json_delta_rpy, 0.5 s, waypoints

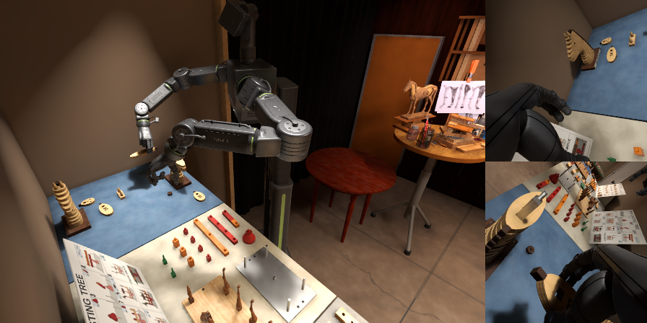R 557 -112 198, 19 7 -98, -36 93 0, 37, tips 13 13 104, 20 61 105, 6 64 105, -8 36 47, -18 35 43. L 405 399 330, 0 0 -100, -98 20 0, 53, tips 12 -7 105, 20 -72 105, 5 -72 105, -8 -33 55, -18 -33 50. Base. Camera 267 1096 789, -14 -85 -51, -98 17 -2

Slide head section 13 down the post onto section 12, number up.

{"right": {"position": {"x": -0.5, "y": 0.7, "z": 0.8}, "rotation": {"roll": 0.0, "pitch": -0.1, "yaw": 0.0}, "grip": 0.27, "thumb": {"thumb_x": 0.0, "thumb_y": 8.6, "thumb_z": -1.0}, "index": {"index_x": -0.2, "index_y": -2.0, "index_z": -0.3}, "middle": {"middle_x": -0.2, "middle_y": -6.4, "middle_z": -1.6}, "ring": {"ring_x": -0.5, "ring_y": -0.5, "ring_z": -0.4}, "little": {"little_x": 0.4, "little_y": 0.0, "little_z": -0.1}}, "left": {"position": {"x": -1.0, "y": 0.4, "z": -0.4}, "rotation": {"roll": -0.2, "pitch": 0.0, "yaw": 0.0}, "grip": 0.65, "thumb": {"thumb_x": 0.0, "thumb_y": 0.2, "thumb_z": 0.0}, "index": {"index_x": 0.0, "index_y": -0.4, "index_z": 0.0}, "middle": {"middle_x": 0.0, "middle_y": -0.1, "middle_z": 0.0}, "ring": {"ring_x": 0.0, "ring_y": 0.0, "ring_z": 0.3}, "little": {"little_x": 0.5, "little_y": 0.0, "little_z": -0.8}}, "base": {"forward": 4.2, "left": 3.3, "turn_left": 10.2}}
